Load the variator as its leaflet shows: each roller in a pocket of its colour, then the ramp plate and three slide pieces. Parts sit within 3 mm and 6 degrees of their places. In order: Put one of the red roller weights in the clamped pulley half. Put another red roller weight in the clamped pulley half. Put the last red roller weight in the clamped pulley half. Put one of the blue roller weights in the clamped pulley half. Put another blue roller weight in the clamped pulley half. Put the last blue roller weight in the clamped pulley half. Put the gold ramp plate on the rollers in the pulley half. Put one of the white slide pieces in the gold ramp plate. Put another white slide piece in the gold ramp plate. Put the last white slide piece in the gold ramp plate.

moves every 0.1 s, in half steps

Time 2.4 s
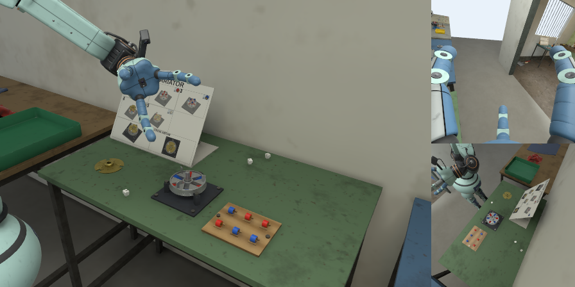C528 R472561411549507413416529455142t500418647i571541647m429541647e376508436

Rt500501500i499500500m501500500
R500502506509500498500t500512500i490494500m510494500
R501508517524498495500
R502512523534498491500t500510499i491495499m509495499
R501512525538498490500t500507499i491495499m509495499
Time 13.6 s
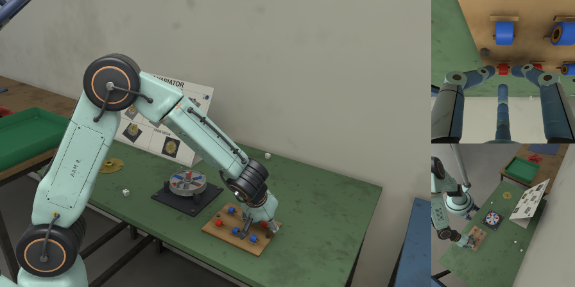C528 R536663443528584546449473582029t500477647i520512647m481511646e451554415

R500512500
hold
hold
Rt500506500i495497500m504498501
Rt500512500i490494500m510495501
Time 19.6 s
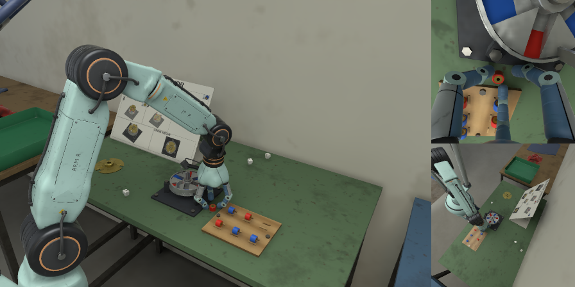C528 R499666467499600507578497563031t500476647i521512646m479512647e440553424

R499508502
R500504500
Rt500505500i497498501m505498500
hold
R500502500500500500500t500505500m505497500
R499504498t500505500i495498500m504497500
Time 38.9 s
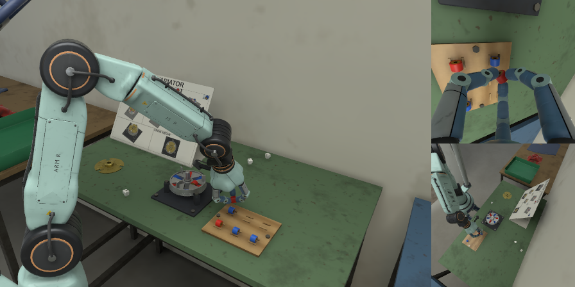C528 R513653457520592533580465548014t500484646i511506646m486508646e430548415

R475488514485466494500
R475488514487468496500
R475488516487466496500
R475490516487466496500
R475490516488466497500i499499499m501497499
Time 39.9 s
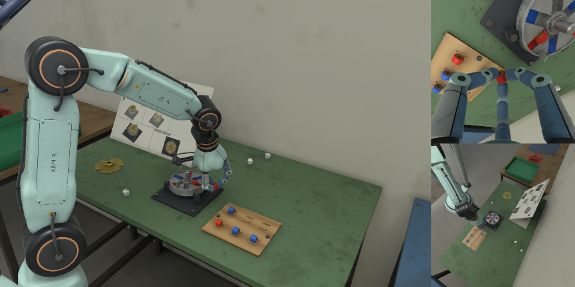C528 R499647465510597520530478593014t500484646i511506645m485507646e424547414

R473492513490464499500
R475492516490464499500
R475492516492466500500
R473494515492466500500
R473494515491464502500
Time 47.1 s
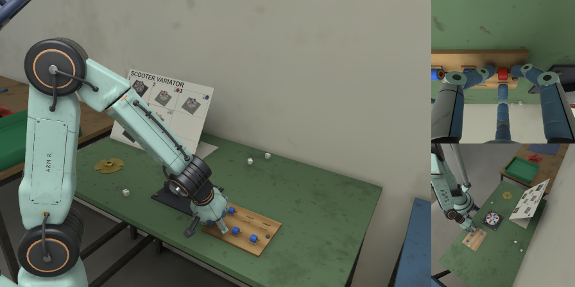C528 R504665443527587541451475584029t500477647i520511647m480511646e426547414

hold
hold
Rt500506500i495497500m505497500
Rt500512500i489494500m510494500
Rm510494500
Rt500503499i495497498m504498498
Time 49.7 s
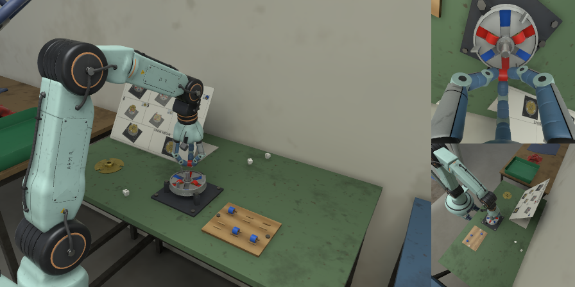C528 R481645493501599510416496555014t500484646i514508646m488507646e430550422

hold
hold
hold
R501510498502498501500
R501520498
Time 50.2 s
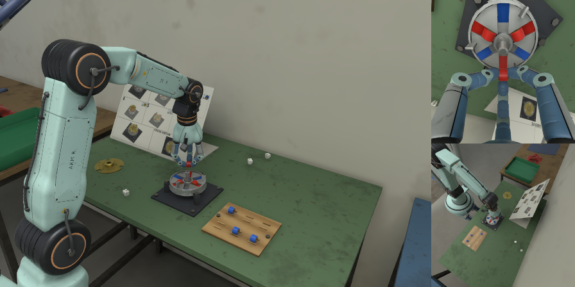C528 R480647494500599511415495553014t500484646i515508647m488507646e431550423

R501526498500498500500
R501524498
R500520500
R500518500
R500514500
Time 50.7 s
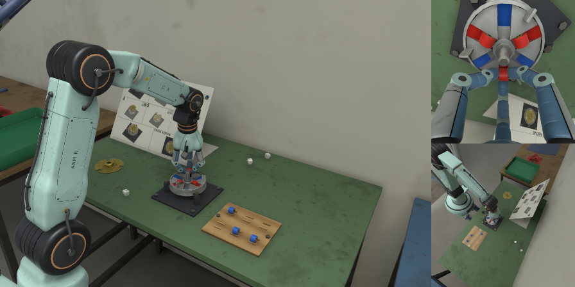C528 R480653493500599511415495552014t500484646i515508647m488507646e432551425

R500510500
Rm501498499
hold
hold
Rt500501499i499499499m500500499
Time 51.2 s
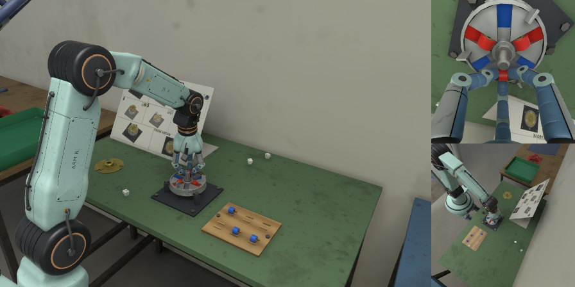C528 R480654493500599511415495552014t500484646i515508647m488506646e433551426

Rt500501500i499500500m500501500
Rt500498500i502501500m498502500
Rt500496500i503502500m497502501
Rt500497500i503501500
Rm497502500
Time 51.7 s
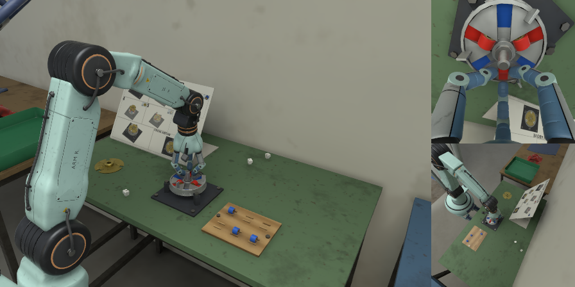C528 R480654493500599511415495552021t500481646i517510647m486508646e433551425

Rt500499500m497502500
hold
Rm498501501
hold
hold
R500482500t500497500i502502500m498501500
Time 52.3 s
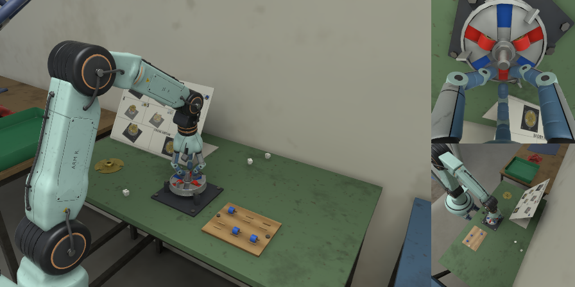C528 R480654493500599511415495552025t500480646i518510647m482510647e433551425

R501462496502504499500
R512448479507512496500
R524446459512520493500
R536464439517524492500
R546486424517526490500
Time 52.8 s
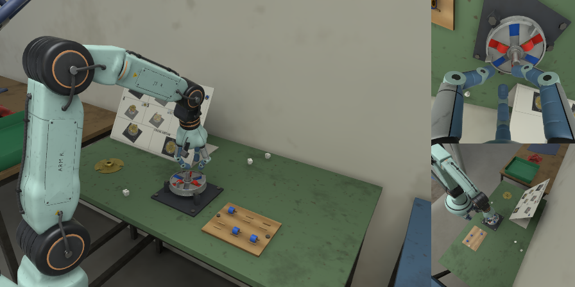C528 R487643483508597521424492564029t500477646i520512647m480511646e425547416

R552504417517526490500
R554516418519526491500
R556524420521526493500
R556530420521526493500
R552536425521524493500
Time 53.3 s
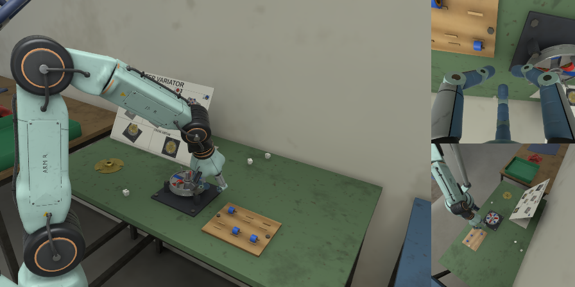C528 R502648462521591536441482579030t500477646i520512647m480511646e419546411

R547538436518522495500
R540540455516518496500
R530536473511514497500
R518522488507508498500
R503508497
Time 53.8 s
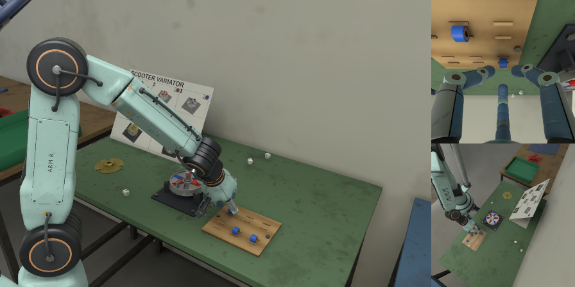C528 R510656454528586544451474583030t500477646i520512647m480511646e426547414

hold
hold
R504512507
R507524512
R509528513
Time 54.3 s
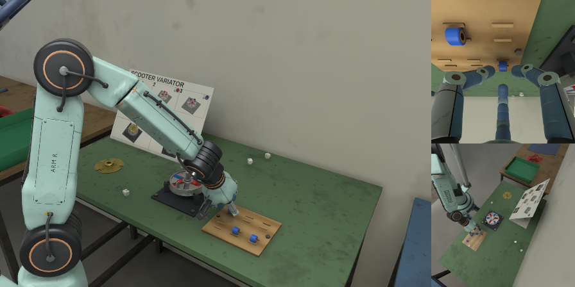C528 R511660455528586544450474583030t500477646i520512647m480511646e429547415

R509526513
R507522510
R506518510
R504512507
R503508505
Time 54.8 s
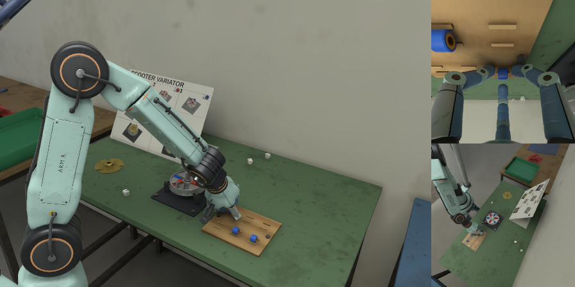C528 R513664458528586544450474583030t500477646i520512647m480511646e435549417

hold
hold
hold
Rt500511500i489494500m510494500
hold
Ri492495499m507496499
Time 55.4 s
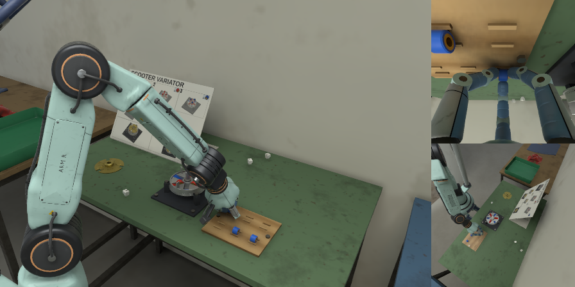C528 R513665458528586544450474583015t500484647i513509648m487507647e435549417

Rt500502499i496497497m503498498
hold
Rt500502498m502499498
Ri497497498
hold
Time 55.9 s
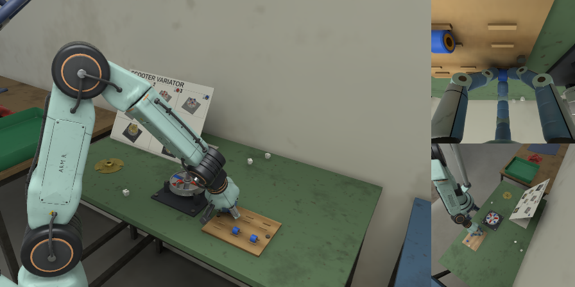C528 R513665458528586544450474583014t500484646i513508647m487507646e435549417

hold
R500486500499504502500
R498474501500510506500
R495472503503520513500
R493480504503530518500i498496498m501500500
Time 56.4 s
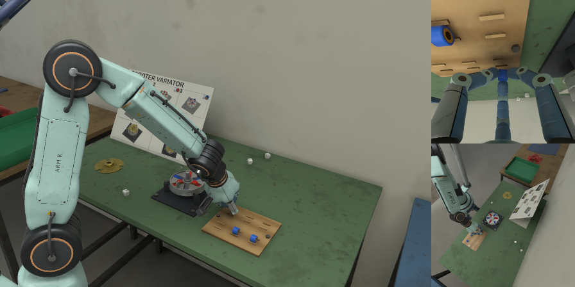C528 R512660458527587541462470588014t500484646i513508647m487507646e432548416

R490482506503532519500
R487484509500534521500
R487484509501534519500
R487486509501534517500
R483486508501534519500
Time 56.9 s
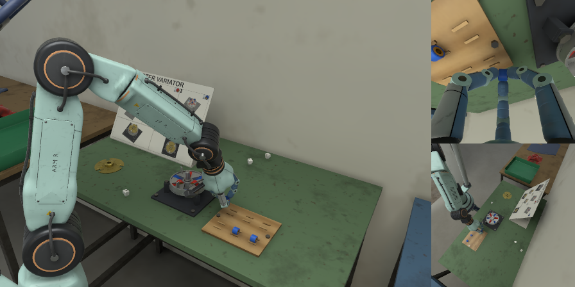C528 R508656460523591534497466594015t500484646i514508646m488507646e428547415

R483486508501534519500
R485488510501536517500
R485490510501536517500
R485488508500536515500
R483488508500536515500t500503498m500499500
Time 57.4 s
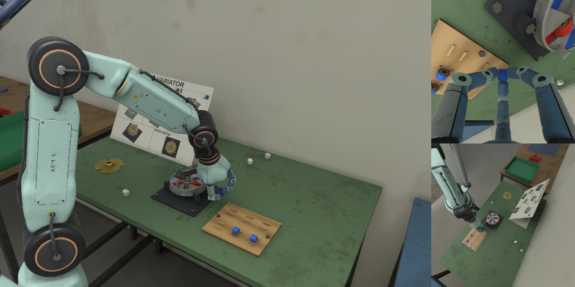C528 R504653462520594527533468589015t500484646i514508646m488507646e425547414

R483488510500536515500
R483490510500534515500
R483490510500536515500
R483492510498536514500
R483492510499536512500
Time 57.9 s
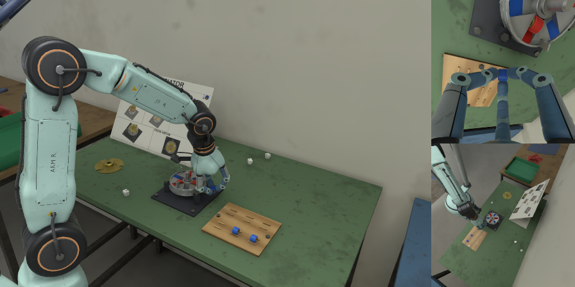C528 R499650464515597520564475573015t500484646i514508646m487507646e424546414

R483490510499538512500
R483490510497536512500
R483492510497536512500
R483492510497538510500
R483492510497538510500
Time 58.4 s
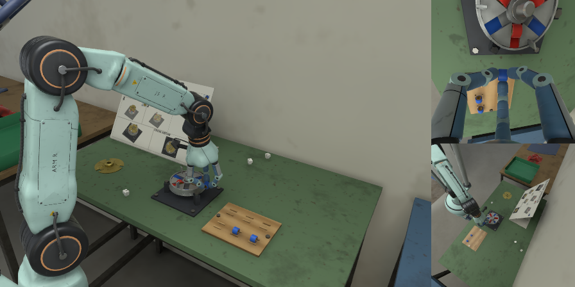C528 R494648467512599512588484546015t500484646i514508646m487507646e424546413

R480494511497536510500
R483494510495536509500
R483494510496536507500
R483494510496538507500
R480494511496538507500
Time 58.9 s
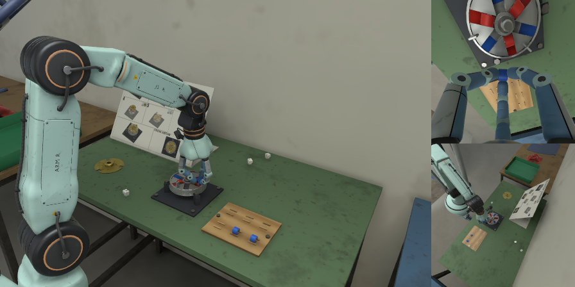C528 R489646469508600505599492513015t500484646i514508646m487507646e424547414

R482496512496536507500
R483496510494536507500
R483496510495538505500
R480498511495538505500
R480498511493538504500
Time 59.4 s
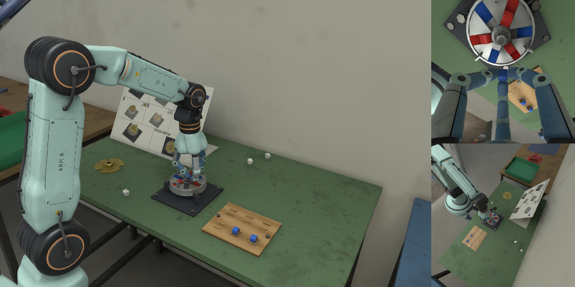C528 R484645472503600497597496478015t500484646i514508646m487507646e426547416

R481500509493538504500
R481502509493538502500
R483506510493538502500
R485508510493536502500
R492506506496520501500
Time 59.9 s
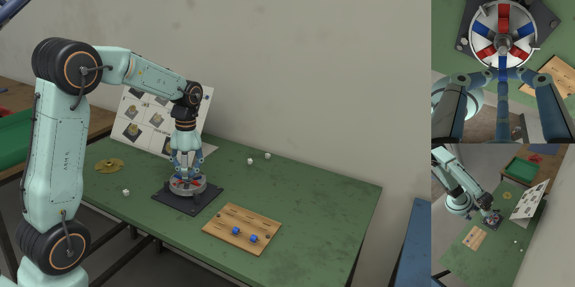C528 R479646474499599490585495447015t500484646i514508646m487507646e428548419

hold
R498500499
hold
R500502500
R501510502
R501520504500498500500
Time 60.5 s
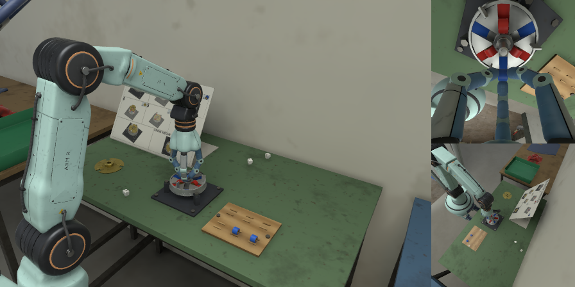C528 R479647474499599489584495446015t500484646i514508646m487507646e429549420

R501524502
R500524500
R501522498
R501518498
R501512498
